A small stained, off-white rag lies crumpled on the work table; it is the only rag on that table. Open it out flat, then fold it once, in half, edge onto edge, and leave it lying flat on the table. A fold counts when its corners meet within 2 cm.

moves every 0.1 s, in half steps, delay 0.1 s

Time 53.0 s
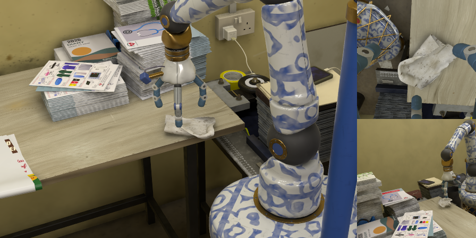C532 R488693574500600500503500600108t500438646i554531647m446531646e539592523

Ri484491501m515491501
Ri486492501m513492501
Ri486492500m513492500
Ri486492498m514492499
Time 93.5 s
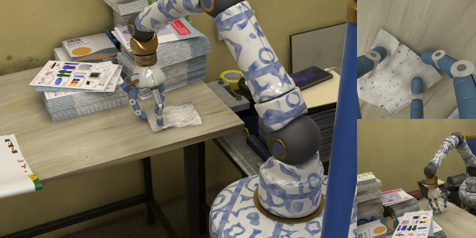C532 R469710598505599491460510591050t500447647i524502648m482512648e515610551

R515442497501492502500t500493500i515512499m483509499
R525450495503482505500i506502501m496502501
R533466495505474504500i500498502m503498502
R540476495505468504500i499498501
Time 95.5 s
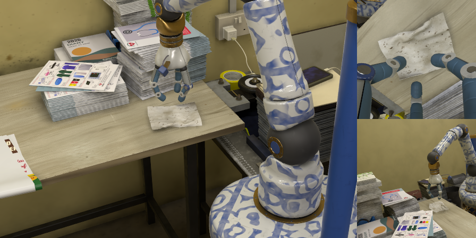C532 R484694596500600500427500569043t500475647i527516648m473516648e531598539

hold
hold
R509506503500504500500
R517514508498510501500
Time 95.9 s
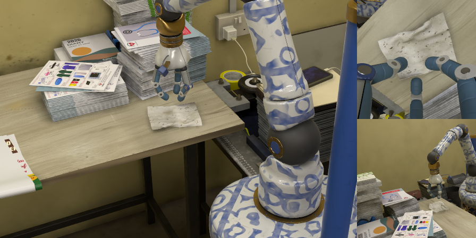C532 R484694596500600500428500569029t500477646i520511647m480511647e531598539

R529524514498518501500
R535530520500522500500
R533536524500520500500
R525540527500514500500
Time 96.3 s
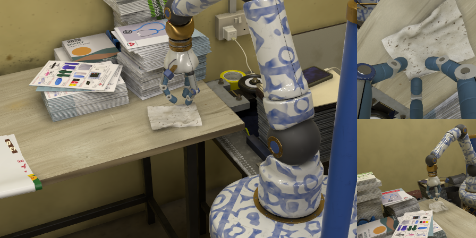C532 R490700600500600500437500578029t500477646i520511647m481511647e531598540

R513542530
R507540529
R503532522
R503524515e498512523
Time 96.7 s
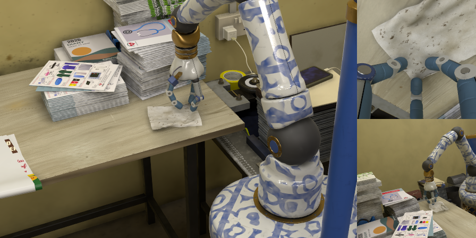C532 R493707605500600499440500580029t500477646i519511647m481511647e529601547

R501516512
R501514509
R501508504
hold
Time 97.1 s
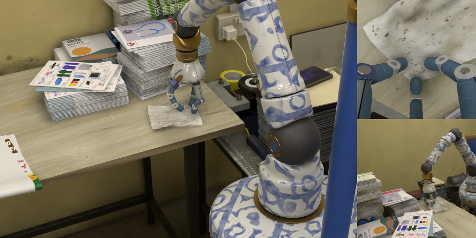C532 R493711608499600500440500580027t500477646i519510646m482510646e529603550

R500508500
Rm498502501
Rt500507501i491496501m508496501
Rt500511501
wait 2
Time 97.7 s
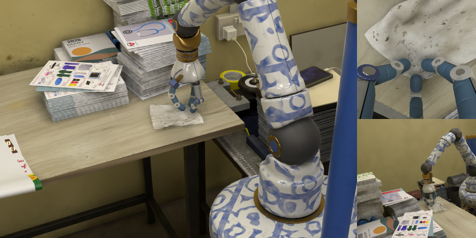C532 R493711608499600500440500580018t500482646i515508647m486508646e529603550

hold
hold
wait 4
R500492500t500493500i506503500m494504500
R497472499t500485500i513507500m487508500
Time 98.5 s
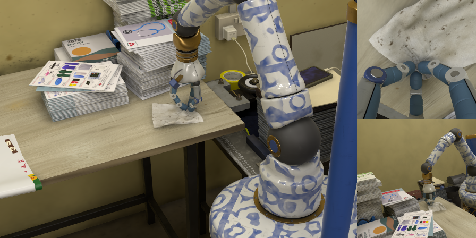C532 R493711608499600500440500580006t500489646i509506646m491505646e529603550

R493454497500506500500t500482500i516509500m484510500
R487446494500514500500t500483500i516509500m485509500
R484458494500524500500t500485500i515509500m485508500
R484476494499532498500t500484500i515509500m485508500
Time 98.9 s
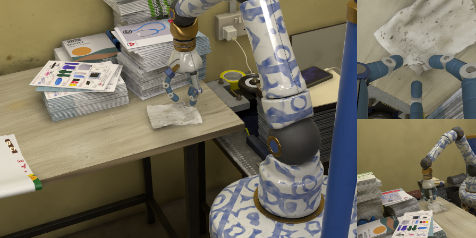C532 R492702607499600500446500584046t500468646i527515646m474515646e530601547

R481486493499536498500t500483500i515509500m485509500
R478488493500538500500t500483500i515509500m484509500
R477488491500538500500t500483500i516509500m484509500
R477488491502538499500
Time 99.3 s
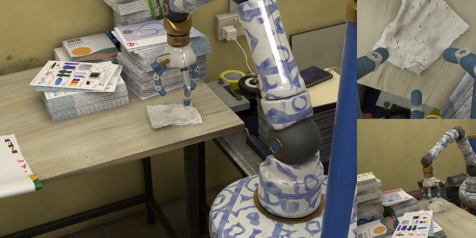C532 R488699606500600499470500595088t500447647i545526647m455526646e528601545

R477488491502538499500m494504500
R477488491500536500500
R477488491500536500500
R477488491500538500500
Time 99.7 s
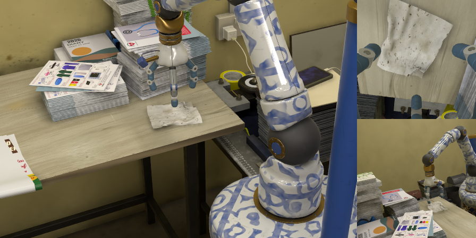C532 R483696604500600500497500600107t500438647i553531647m447531646e526601543

R477488491500538500500
R478490493500536500500
R477490494500536500500
R477488491500536500500
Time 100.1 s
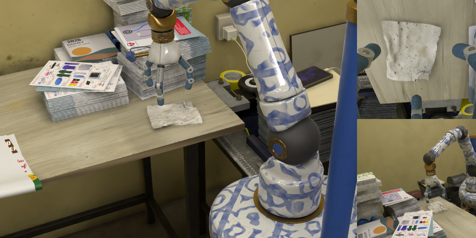C532 R479694602500600500521500598107t500438647i553531647m447531647e524601542

R479488490500536500500
R480490492500532500500
R485492496500524500500
R489494498500516500500
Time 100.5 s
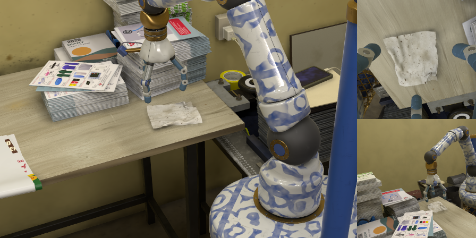C532 R474692600500600500545500589107t500438647i553531647m447531647e521601541

R496496498500510500500
hold
R500500500
hold
Rt500513500i492495500m509494500
Rt500526500i481489501m518489501
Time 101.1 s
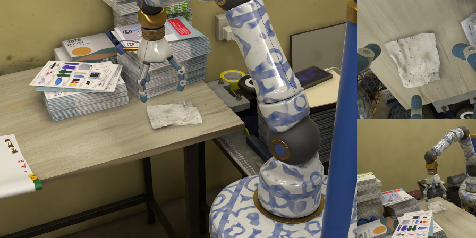C532 R473691600500600500552500585107t500438647i553531647m447531647e521602540

Ri488493503m511493503
Ri490494503m510495503
Ri490494502m511494502
Ri487493501m513493501
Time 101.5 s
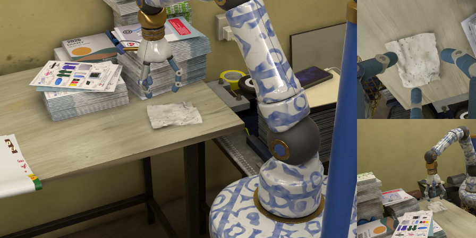C532 R473691600500600500552500585069t500463647i539523649m460523649e521602540

Ri486492500m513492500
Ri486492499m514492499
Ri486492498m514492498
Ri487492497m514492497
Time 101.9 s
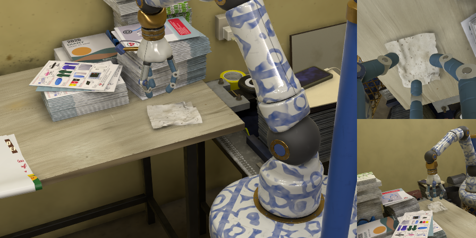C532 R473691600500600500552500585048t500464647i526515650m474515650e521602540

hold
Ri495497498
hold
hold
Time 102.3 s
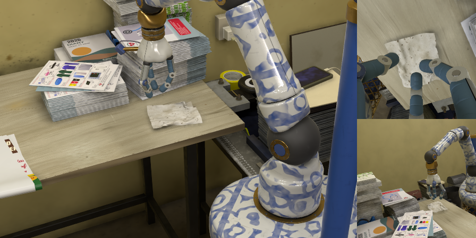C532 R473691600500600500552500585024t500464647i511506647m490506647e521602540

R504502499500506500500
R509504499500514500500
R514510500499524503500
R519514499499532503500
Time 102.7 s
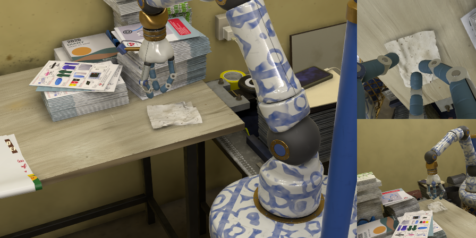C532 R474692600500600500558500582024t500464647i511506647m490506647e521601540

R522516500498536504500
R523516499497538502500
R524516500497538502500
R524516500499538503500
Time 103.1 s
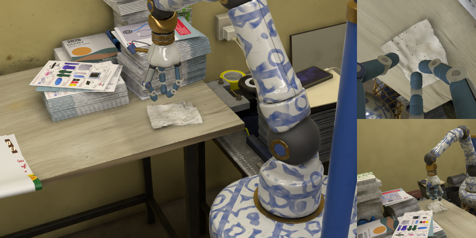C532 R478695600497600498577503564024t500464647i511506647m490506647e522601539

R524516500499538503500
R522516500498540504500
R519518499498538504500
R519520499499536503500
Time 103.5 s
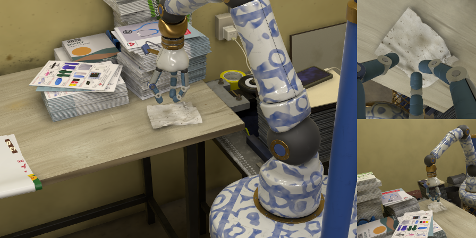C532 R483699600494600498592506539024t500464647i511506647m490506647e524600539

R516532499498526501500
R512542499498514501500
R507546500
R503538501
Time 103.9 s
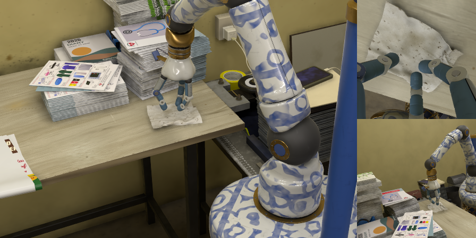C532 R486706600493600498597508524024t500464647i511506647m490506647e523600540

R500530500
R500522500
R500512500
hold
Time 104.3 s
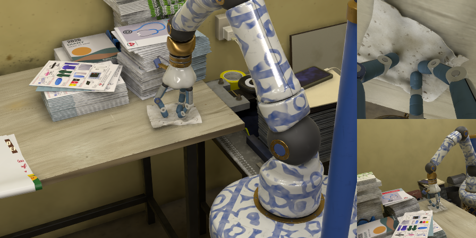C532 R486711600492600498597508524022t500464647i510505646m491505646e521602542

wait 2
Rt500506500
Rt500511504
Rt500512503
Rt500516500
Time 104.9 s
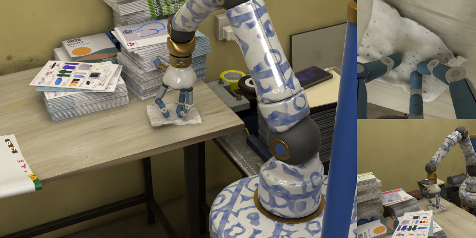C532 R486711600492600498597508524017t500470648i509504645m492504645e521602542

Rt500519497
Rt500519497
Rt500515496
Rt500506498
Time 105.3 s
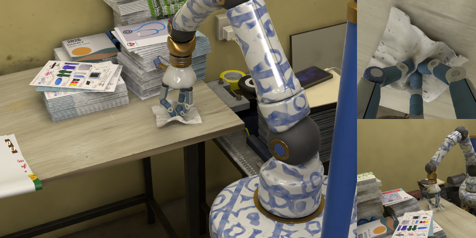C532 R486711600492600498597509524004t500490647i509505646m492504646e521602542

Rt500503498
Rt500502498
hold
hold
Rt500508496i494497499m504497499
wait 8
R496498498494498506500
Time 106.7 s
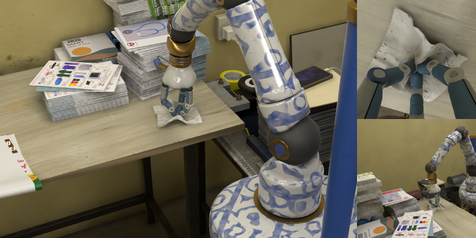C532 R486711600492600499597508524002t500491647i508504646m492505646e521602542

R492484496489494512500
R489466495482490519500i496497498
R487454494478488524500
R481452493477488527500
